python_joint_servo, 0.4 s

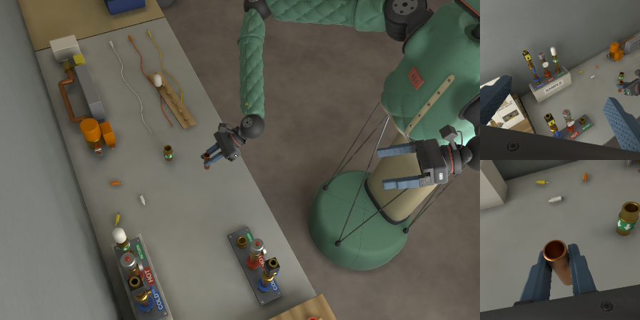R joints 63 51 -90 115 7 -65 -92, 808 -213 131, 84 -2 -55, -2 -100 0, 21. L joints 4 109 24 144 -108 37 33, 567 259 660, 82 -42 -38, -55 -75 -38, 110. Torso joints 779. Base. Camera 1135 555 1523, -27 -44 -86, -90 43 6
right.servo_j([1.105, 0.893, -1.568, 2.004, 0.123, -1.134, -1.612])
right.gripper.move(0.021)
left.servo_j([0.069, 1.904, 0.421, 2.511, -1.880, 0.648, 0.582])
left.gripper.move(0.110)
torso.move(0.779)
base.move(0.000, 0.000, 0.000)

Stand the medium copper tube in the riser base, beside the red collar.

right.servo_j([1.116, 0.742, -1.579, 1.984, 0.120, -1.186, -1.643])
right.gripper.move(0.000)
